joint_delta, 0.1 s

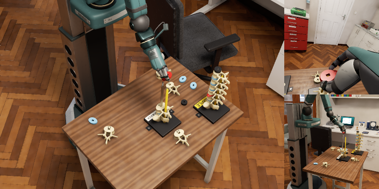R joints 8 21 138 -24 37, 528 -34 1059, 27 32 -91, 80 -59 3, 21, tips 16 21 124, 15 71 126, 6 44 68. Torso joints 769. Base. Camera 1213 -777 2183, -47 42 -78, 66 75 0

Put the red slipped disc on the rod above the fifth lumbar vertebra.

R534515497485545485t500504499i501496499m500500500 B500500500
